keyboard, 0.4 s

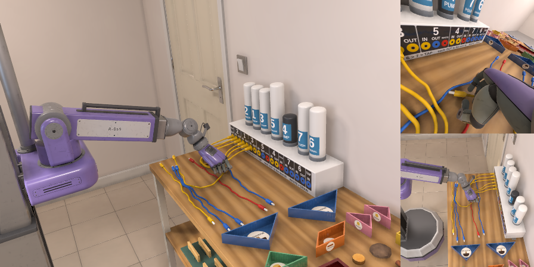R 5 750 1406, 11 95 28, 75 10 -65, 7, tips 18 30 104, 18 66 105, 6 36 86, -9 31 78, -18 32 70. Base. Camera 767, -4 38 92, 99 11 0

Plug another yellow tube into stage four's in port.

> a4 r14 s7 little 0 0 1
